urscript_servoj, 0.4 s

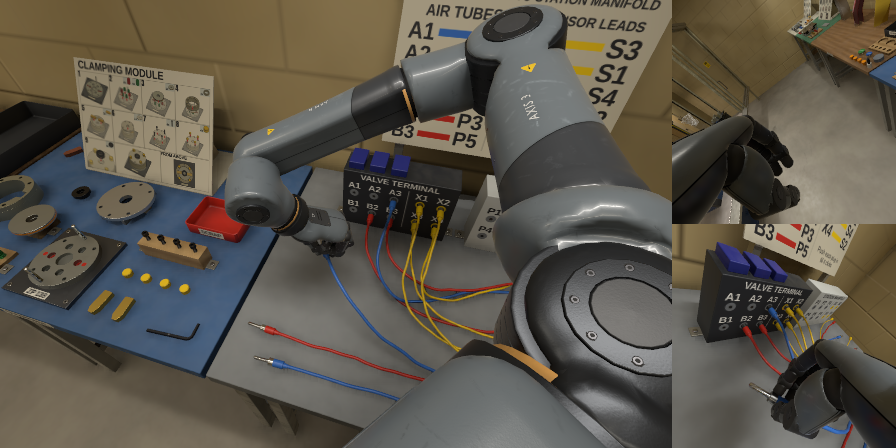R joints 88 66 -100 108 -97 100 -10, 438 -245 117, 8 -1 -100, -35 -94 -1, 7, tips 17 36 122, 25 59 124, 6 60 123, -14 43 57. L joints 117 146 -66 109 -94 111 -155, 246 524 510, 0 1 -100, -68 -73 -1, 22, tips 16 -28 124, 25 -66 124, 6 -66 124, -13 -40 66. Torso joints 716. Base. Head -35 48. Camera 115 -45 609, 55 -38 -74, -57 -82 0
servoj([1.5309, 1.1521, -1.7405, 1.8833, -1.6874, 1.7393, -0.1690]) # right
rq_move(236) # right
set_thumb([0.017, 0.036, 0.122]) # right
set_index([0.025, 0.059, 0.124]) # right
set_middle([0.006, 0.060, 0.123]) # right
set_ring([-0.014, 0.043, 0.057]) # right
servoj([2.0422, 2.5435, -1.1478, 1.8981, -1.6380, 1.9338, -2.7007]) # left
rq_move(197) # left
set_thumb([0.016, -0.028, 0.124]) # left
set_index([0.025, -0.066, 0.124]) # left
set_middle([0.006, -0.066, 0.124]) # left
set_ring([-0.013, -0.040, 0.066]) # left
set_torso([0.716])
set_base([0.000, 0.000, 0.0000])
set_head([-0.6099, 0.8388])

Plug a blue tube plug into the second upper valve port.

servoj([1.4956, 1.2825, -1.7346, 1.8533, -1.5851, 1.7666, -0.0611]) # right
rq_move(255) # right
set_thumb([0.020, 0.064, 0.109]) # right
set_index([0.024, 0.042, 0.117]) # right
set_middle([0.006, 0.047, 0.117]) # right
set_ring([-0.013, 0.043, 0.056]) # right
servoj([2.0419, 2.5426, -1.1476, 1.8986, -1.6382, 1.9338, -2.6996]) # left
rq_move(196) # left
set_middle([0.006, -0.066, 0.125]) # left
set_base([0.000, 0.000, -0.0002])
